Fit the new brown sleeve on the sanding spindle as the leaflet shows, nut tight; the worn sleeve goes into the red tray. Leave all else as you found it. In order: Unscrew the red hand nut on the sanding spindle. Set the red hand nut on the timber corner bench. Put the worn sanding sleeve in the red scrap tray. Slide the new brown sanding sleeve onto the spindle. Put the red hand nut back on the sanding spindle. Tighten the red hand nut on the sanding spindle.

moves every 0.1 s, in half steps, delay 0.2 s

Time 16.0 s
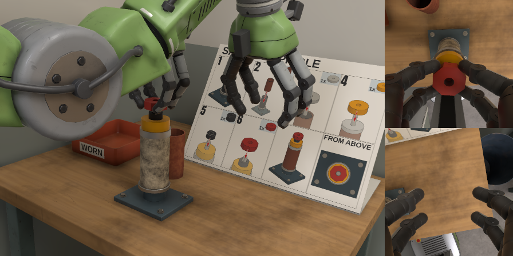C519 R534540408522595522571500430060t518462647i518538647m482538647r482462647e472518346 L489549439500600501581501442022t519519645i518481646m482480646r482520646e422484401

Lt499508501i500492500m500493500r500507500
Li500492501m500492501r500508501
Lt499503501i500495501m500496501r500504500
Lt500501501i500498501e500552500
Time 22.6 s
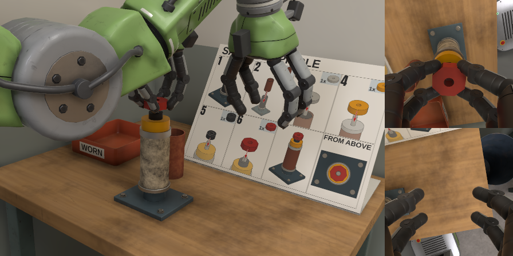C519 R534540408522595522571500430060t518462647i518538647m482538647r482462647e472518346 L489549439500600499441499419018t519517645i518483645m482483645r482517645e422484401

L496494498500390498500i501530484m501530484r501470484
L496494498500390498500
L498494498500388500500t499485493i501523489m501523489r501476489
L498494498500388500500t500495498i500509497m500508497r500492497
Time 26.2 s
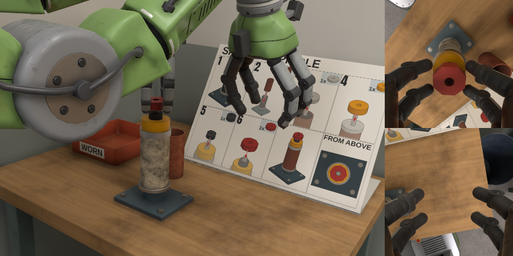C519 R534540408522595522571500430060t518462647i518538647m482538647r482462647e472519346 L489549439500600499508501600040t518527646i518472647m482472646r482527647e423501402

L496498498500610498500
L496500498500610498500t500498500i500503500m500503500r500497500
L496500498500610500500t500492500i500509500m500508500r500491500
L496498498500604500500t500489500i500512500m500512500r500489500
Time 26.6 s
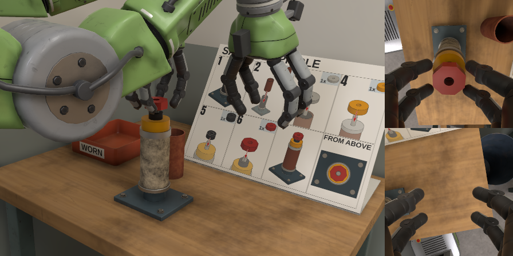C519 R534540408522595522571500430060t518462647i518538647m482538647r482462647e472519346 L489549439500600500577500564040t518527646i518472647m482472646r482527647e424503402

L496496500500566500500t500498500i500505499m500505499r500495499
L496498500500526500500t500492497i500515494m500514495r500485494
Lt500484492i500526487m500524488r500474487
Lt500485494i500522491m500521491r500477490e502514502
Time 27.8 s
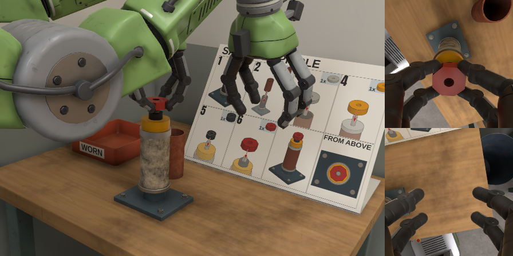C519 R534540408522595522571500430060t518462647i518538647m482538647r482462647e472519346 L489549439500600500577500564019t519518645i518482645m482483645r482518645e424504402

L496494498502390500500
L496494498502390500500
L496494498500390500500
L496494500500390500500
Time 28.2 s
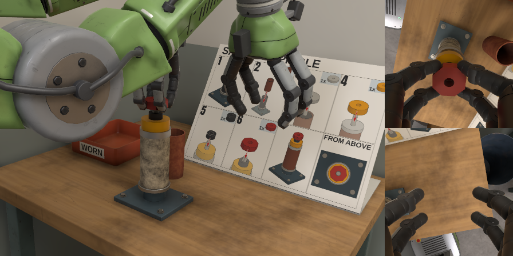C519 R534540408521595522571500430060t518462647i518538647m482538647r482462647e472519346 L489549439500600500508500600018t519517645i518483645m482483645r482517645e423501401

L494494497500388500500
L494494497500388500500
L496494498500388500500
L494494497500390500500
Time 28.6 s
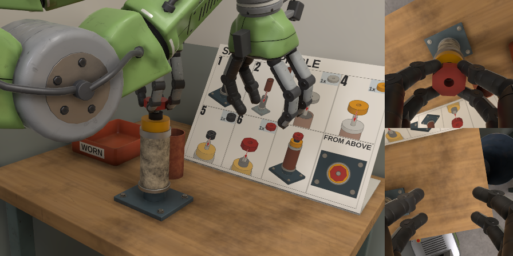C519 R534540408521595522571500430060t518462647i518538647m482538647r482462647e472519346 L489549439500600500434500575018t519517645i518483645m482483645r482517645e422498401

L494494497500390500500
L496494498500390500500
L496494498500388500500
L496494498500388500500
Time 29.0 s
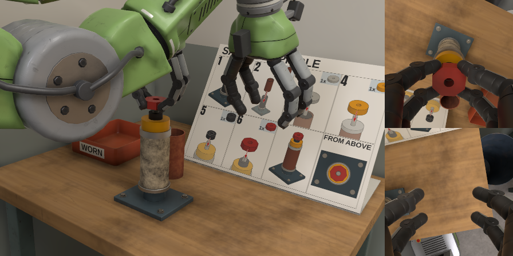C519 R534540408521595522571500430060t518462647i518538647m482538647r482462647e472519346 L489549439500600500400500506018t519517645i518483645m482483645r482517645e422493401

L496494498500388500500
L496494498502390500500
L496494498500390500500
L496494498500390500500
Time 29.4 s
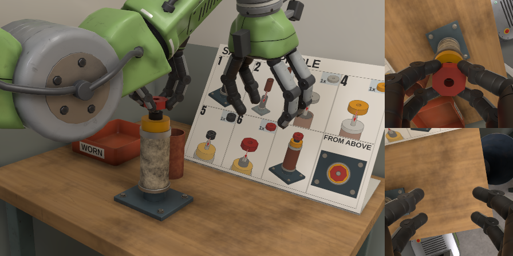C519 R534540408522595522571500430060t518462647i518538647m482538647r482462647e472519346 L489549439500600500426500433018t519517645i518483645m482483645r482517645e422488400

L496494498500390500500
L496494498502388500500
L496494498500388498500
L496494498500390498500t500485493i500523490m500523490r500476489
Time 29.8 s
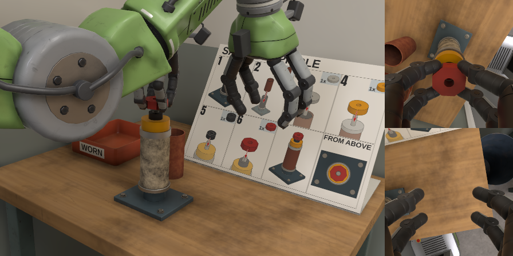C519 R534540408522595522571500430060t518462647i518538647m482538647r482462647e472519346 L489549439500600500496500400018t519517645i518483645m482483645r482517645e422484400

L496494498500390500500t500495498i500508497m500508497r500491497
L496494498500396500500t500501500i500499500m500499500r500501500
L496496498500434500500t500501500m500499500r500501500
L496496498500474500500t500501500i500499500m500499500r500501500
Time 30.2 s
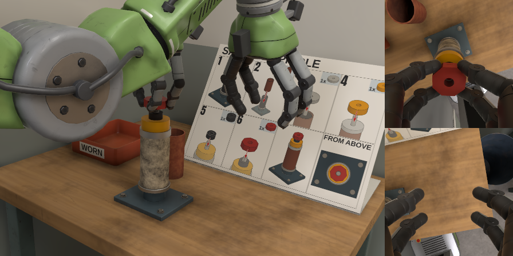C519 R534540408522595522571500430060t518462647i518538647m482538647r482462647e472519346 L489549439500600500568500427020t519518645i518482645m482482645r482518646e422484400

Lt500502500i500499500m500499500r500502500
Lt499506500i500494500m500494500r500506500
L496498498500500500500t499508501i500492500m500492500r500508500
Lt499505501i500492500
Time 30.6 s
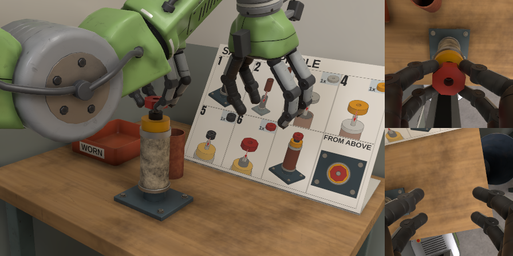C519 R534540408522595522571500430060t518462647i518538647m482538647r482462647e472519346 L489548439500600500581500442026t519521645i518479646m482479646r482521646e422484401

L494500499500506500500i500496501m500497501r500503501e502510502
L496500500500544500500t500501501i500499501m500499501
L496500500500584500500
L496496498500606498500
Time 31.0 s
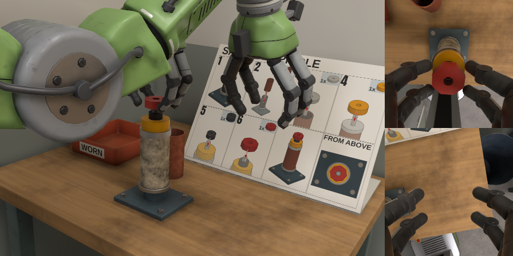C519 R534540408522595522571500430060t518462647i518538647m482538647r482462647e472519346 L489548439500600500579500439040t518527646i518471646m482472646r482528646e422486401

L494500497500610500500
L496498500500612500500
L496498500500612500500
L496498498498610500500
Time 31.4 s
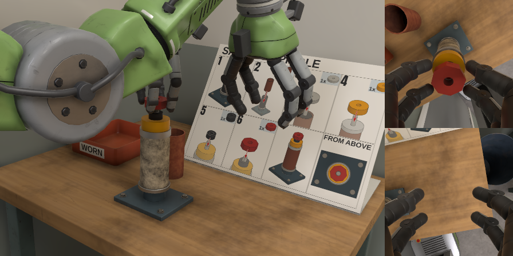C519 R534540408522595522571500430060t518462647i518538647m482538647r482462647e473519346 L489548439500600500516500401040t518528647i518472647m482472647r482528647e422490400

L496500498498610500500
L496498500500610500500
L496498500500610500500
L496498498500610500500
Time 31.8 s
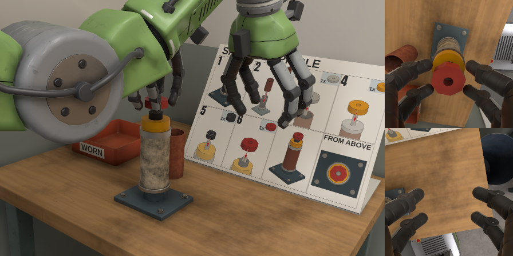C519 R534540408522595522571500430060t518462647i518538647m482538647r482462647e473519346 L489548439500600500441500420040t518528647i518472647m482472647r482528647e422493401

L498498498498610498500
L496500498498612500500
L496498500500612500500
L496498500500610500500
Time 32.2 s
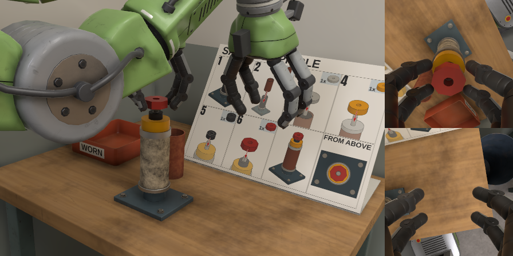C519 R534540408522595522571500430060t518462647i518538647m482538647r482462647e473519346 L489548439500600499401500486040t518528647i518472647m482472647r482528647e422496401

L496498498500610500500
L496498498500610500500
L496498498500610500500
L496498500500610500500
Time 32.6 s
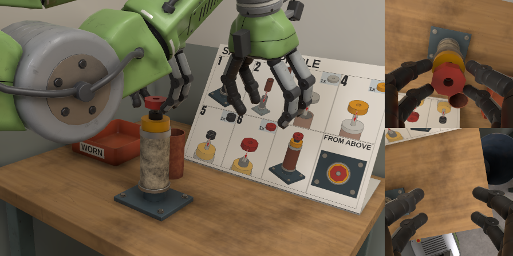C519 R534540408522595522571500430060t518462647i518538647m482538647r482462647e473519346 L489548439500600499421500561040t518528647i518472647m482472647r482528647e423499401

L496496500500610500500
L496498498500610500500
L496498498500610500500t500497500i500503500m500503500r500497500
L496498498498612500500t500491500i500508500m500508500r500491500
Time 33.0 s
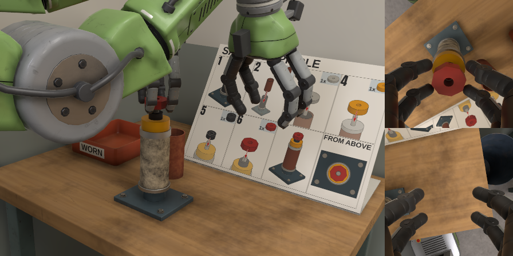C519 R534540408522595522571500430060t518462647i518538647m482538647r482462647e473519346 L489548439499600500487500599040t518528647i518472647m482472647r482528647e424501402

L496498500500604500500t500488500i500512500m500512500r500489500
L496498500500566498500t500493498i500510497m500509497r500490497
Lt500488494i500519492m500519492r500480491
L496498498500504500500t500484492i500524488m500525488r500474487
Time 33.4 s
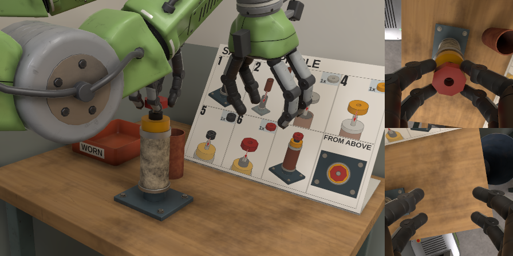C519 R534540408522595522571500430060t518462647i518538647m482538647r482462647e473519346 L489548439499600500558500581023t518518647i518480647m482480647r482520647e424503402

L496496498t500483492i500523489m500525488r500474487
Lt500483492i500525488m500527487r500473487
L496494498500492500500t499483492r500472487
L496494498500456500500i500525488
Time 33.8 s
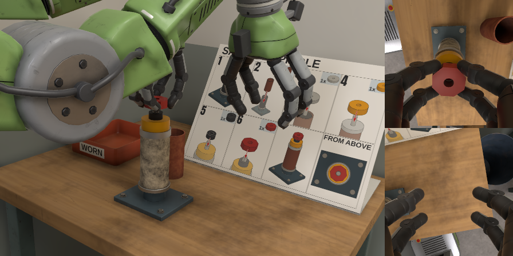C519 R534540408522595522571500430060t518462647i518538647m482538647r482462647e472519346 L489549439499600500562500578018t519517645i518483645m482482645r482518645e424503402

L496494498500418498500t499482491i500527487m500528486r500471485
L496494498500396498500
L496494498500392500500t499481491i500528486m500530485r500470485
L496494498500392500500r500470484
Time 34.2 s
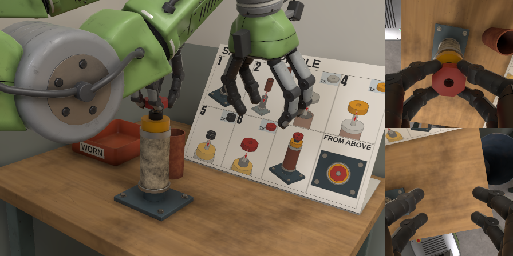C519 R534540408522595522571500430060t518462647i518538647m482538647r482462647e472519346 L489549439500600500528500596018t519517645i518483645m482482645r482518645e423502401

L496494498500390500500
L496494498500390500500
L496494498500392500500
L496494498502392500500
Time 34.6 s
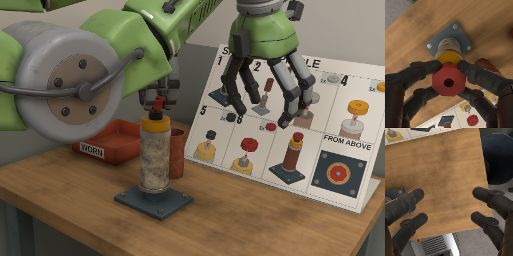C519 R534540408521595522571500430060t518462647i518538647m482538647r482462647e472519346 L489549439500600499452501588017t519517645i518483645m482483645r482518645e423498401

L496494500500392500500
L496494500500392500500
L496494500500392500500
L496494498500390500500
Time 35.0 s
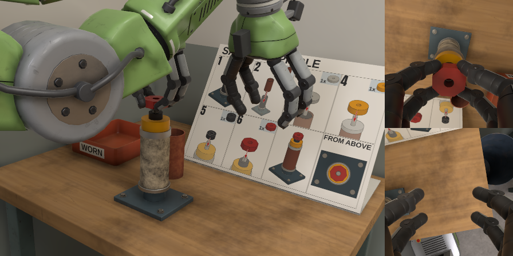C519 R534540408522595522571500430060t518462647i518538647m482538647r482462647e472519346 L489549439500600499404500529017t519517645i518483645m482483645r482518645e422494401

L494494497500390500500
L494494497500392500500
L494494497502392500500
L494494497502392500500
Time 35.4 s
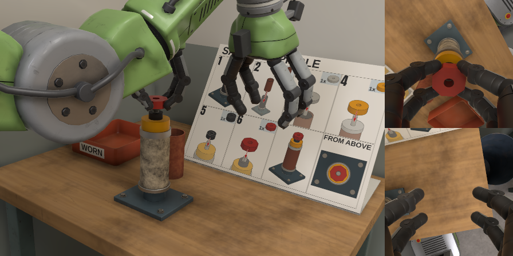C519 R534540408521595522571500430060t518462647i518538647m482538647r482462647e472519346 L489549439500600499412500453017t519516645i518483645m482482645r482517645e422489401

L494494497500392500500
L494494499500388500500
L494492497500386500500
L494492497500388500500
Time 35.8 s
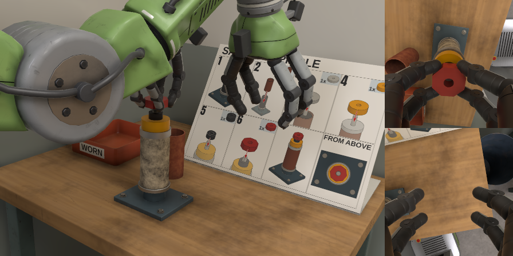C519 R534540408521595522571500430060t518462647i518538647m482538647r482462647e472519346 L489548439500600500470500405017t519517645i518483645m482483645r482518645e421485400

L494492497500388498500
L494496499500386500500
L496496500500394500500
L498498498500432500500
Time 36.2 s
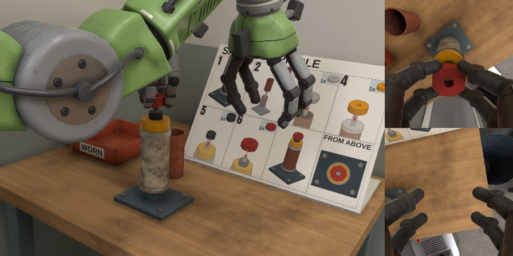C519 R534540408522595522571500430060t518462647i518538647m482538647r482462647e472519346 L489547439501600500549500413017t519516645i518483645m482483645r482518645e421485400

L498500498500472500500
L496498498
hold
R492498501 L494494499
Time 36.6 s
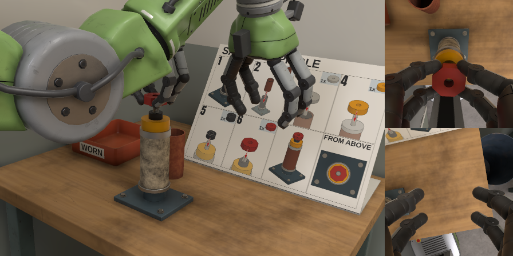C519 R534540408521595522571500430060t518462647i518538647m482538647r482462647e473519346 L489547439500600500580500440017t519516645i518483645m482483645r482518645e421484400

R472498515496494502500 L485476505500502500500e496508504
R450496533490486503500 L471460513500504500500i501528486m501530484r501470484e487518507
R429494549485480505500 L443484530500508500500i501528486m501529485r501470485e469544511
R414494558483476506500e494484521 L417522544500510500500e452560513
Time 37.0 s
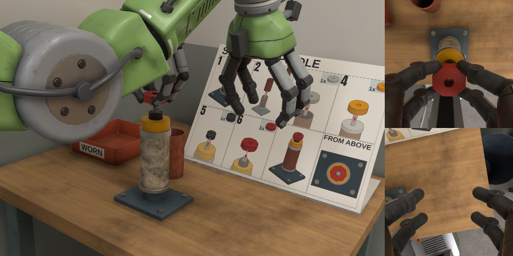C519 R531541410520596521573500432060t518462647i518538647m482538647r482462647e471517348 L488544440500600500579500439017t519516645i518483645m482483645r482517645e420486401

R407496561483476508500e493494525 L402548550500510502500i501528486m501529485r501470485e442562514
R409496563485476511500 L402548552500510502500i501528486m501529485r501470485e444554514
R411494563485474511500 L409554549500510502500i501528486m501529485r501470485
R412496559485474511500 L417566544500510500500i501528486m501529485r501470485
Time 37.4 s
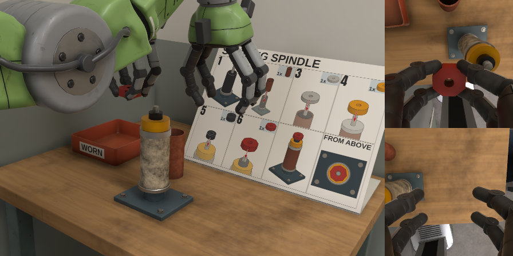C519 R513540422513598513583496445060t518462647i518538647m482538647r482462647e469513357 L472549449500600501575500434017t519516645i518483645m482483645r482517645e408499403

R414500558487476511500 L436584532500508500500i501528486m501529485r501470485
R420506554489476511500 L456598520i502528486m502529485r502470485
R442530538493482509500 L477610508i502528486m502529485r502470485
R466556523495490506500 L492612503500502500500i502528486m502529485r502470485
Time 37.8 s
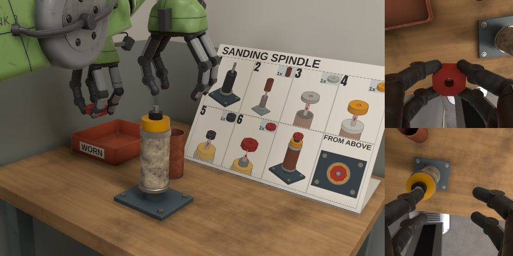C519 R495540434504600503592497461060t518462647i518538647m482538647r482462647e465505367 L457564458501600500571500429017t519516645i518484645m482483645r482517645e400510404

R485570507500496504500 L498608498i502528486m502529485r502470485
R494572499t500503500i500497500m500497500r500503500e500532496 L500596496i502528486m502529485r502470485e504540502
R498562496t500508500i500491500m500491500r500509500 L500574496i502528486m502529485r502470485
R498548496t500512500i500488500m500488500r500512500 L500548498t499486494i501521491m501523490r501477490
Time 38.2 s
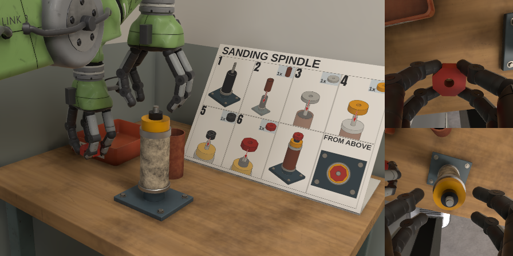C519 R489552439500600499595500468060t518462647i518538647m482538647r482462647e464511369 L455587459500600499570500428017t519516645i518484645m482483645r482517645e400519405

R498522498t500512500i500488500m500488500r500512500 L500522498t500495498i501508497m501508497r501492497
R498508498t500503499i500495499m500495499r500505499 L498508498t500501500i500499500m500499500r500501500
Rt500504498i500490497m500491497r500509497 Lt500501500i500499500m500499500
R498502498t500505498i500488497m500490497r500510497 Lt499502500i500499500m500499500r500501500
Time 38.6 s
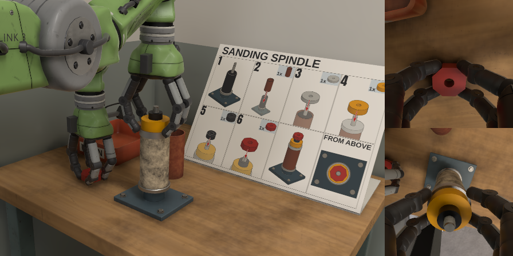C519 R489560439500600500595500468041t519473647i518530647m482528647r482471647e464514368 L455596459500600500570500428018t520517645i518483645m482483645r482518645e400521405

Rt500506498i500487497m500490497r500511497 Lt499502500i500498500m500498500r500502500
Rt500507498i500487496m500489497r500512496 L498496498m500498500
Ri500485496m500488497r500514496 L498470498t500509501i500491501m500490501r500509501
Rt500508498i500484496m500486496r500515496 L498436500502498500500t499518501i500482501m500482501r500517501
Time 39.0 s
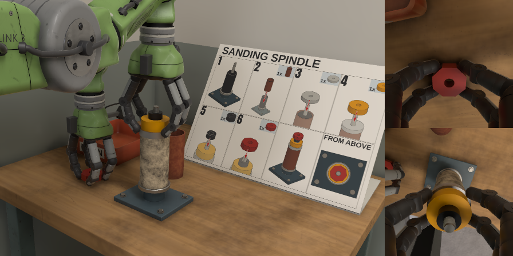C519 R489560439500600500595500468040t519473646i518529646m482527646r482472646e464515368 L455596459500600500570500428024t519520645i518480645m482480645r482521645e400521405

Rt499509498i500483496m500485496r500516496 L492408503507498495500t499518501i500482501m500482501r500517501
Rt499510497i500482495m500484495r500517495 L483396510511496491500t500510501i500489501m500489501r500510501
Rt499511497i500481494m500483495r500519495 L472394519518494484500r500504500
Rt500512497i500480494m500482495r500520494 L467398525520492480500i500499500m500499500
